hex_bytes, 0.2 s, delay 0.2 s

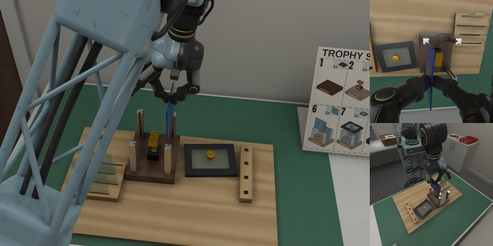R -12 706 823, -12 99 1, -98 -12 13, 0, tips 0 -11 175, 30 108 171, 0 8 178, -30 96 176. Camera 963, 2 70 72, 100 -3 0

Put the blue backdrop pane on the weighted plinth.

800800800800800800FFF800800800800800800800800800800800800
